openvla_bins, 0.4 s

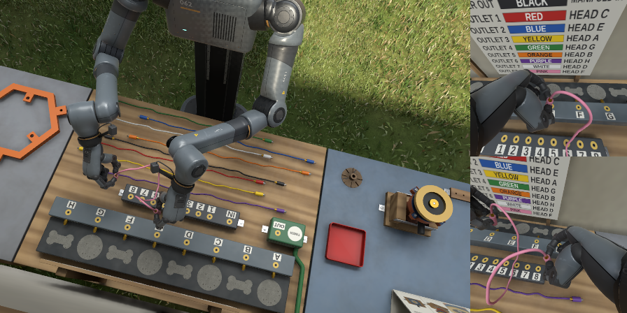R -371 63 1091, 40 42 81, -41 88 -25, 1, tips 16 34 107, 25 57 110, 6 45 63, -14 43 56. L -231 168 1048, -59 26 76, -12 -96 23, 1, tips 16 -33 107, 25 -57 109, 6 -45 63, -14 -43 56. Base. Camera 1236, 9 -37 -92

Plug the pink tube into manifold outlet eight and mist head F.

143 155 150 119 167 110 0 129 131 126 128 125 126 128 128 128 128 128 128 68 149 134 132 93 143 1 128 128 128 128 128 128 128 128 128 128 128 128 128 128 128
